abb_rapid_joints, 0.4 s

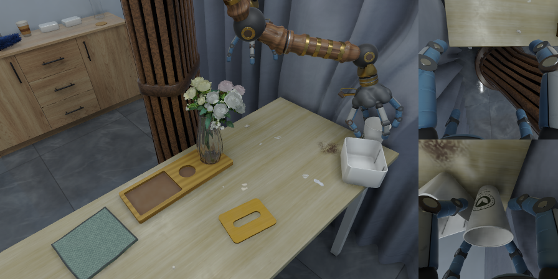R joints -43 22 43 63 -32 -61 -1, 735 -147 108, 34 -23 -91, 93 24 29, 110, tips 0 -65 179, 64 0 179, 0 65 179, -65 0 179. L joints -36 -50 15 134 25 -75 119, 225 190 223, 6 -29 -96, 11 -95 29, 195, tips 0 110 179, 110 0 179, 0 -110 179, -110 0 179. Torso joints 658. Base. Camera 351 -1127 806, -21 75 -63, 97 22 -6
T_ROB_R: MoveAbsJ [-42.9,21.7,42.8,62.9,-31.6,-61.3,-0.9], vmax, fine, tool0;
T_ROB_R: g_MoveTo 110.4;
T_ROB_R: Set_thumb [0.0,-65.3,178.7];
T_ROB_R: Set_index [64.2,-0.1,178.8];
T_ROB_R: Set_middle [0.0,64.7,178.9];
T_ROB_R: Set_ring [-64.5,0.3,179.1];
T_ROB_L: MoveAbsJ [-36.0,-49.6,15.3,134.1,25.5,-75.5,119.3], vmax, fine, tool0;
T_ROB_L: g_MoveTo 195.4;
T_ROB_L: Set_thumb [0.0,109.8,178.8];
T_ROB_L: Set_index [109.8,0.0,178.8];
T_ROB_L: Set_middle [0.0,-109.8,178.8];
T_ROB_L: Set_ring [-109.8,0.0,178.8];
Set_torso [658.2];
Set_base [0.0,0.0,0.0];

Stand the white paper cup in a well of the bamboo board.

T_ROB_R: MoveAbsJ [-42.8,21.7,42.8,62.5,-31.6,-60.8,-0.9], vmax, fine, tool0;
T_ROB_R: g_MoveTo 110.8;
T_ROB_R: Set_thumb [0.0,-65.1,178.6];
T_ROB_R: Set_index [64.5,-0.1,178.8];
T_ROB_R: Set_middle [0.0,65.2,179.1];
T_ROB_R: Set_ring [-64.8,0.3,179.2];
Set_base [-0.1,-0.2,0.0];
